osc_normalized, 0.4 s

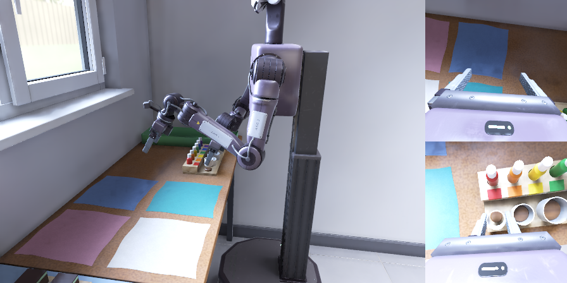R 315 13 63, 39 -3 -92, -7 -100 1, 39. L 528 172 185, 50 -1 -87, 0 -100 1, 110. Base. Camera 109 1301 606, 14 -94 -33, -99 -15 1

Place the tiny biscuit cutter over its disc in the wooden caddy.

[-0.004, 0.004, -0.064, 0.000, 0.000, 0.000, 0.34, 0.000, 0.000, 0.000, 0.000, 0.000, 0.000, -1.00, 0.000, 0.000, 0.000]
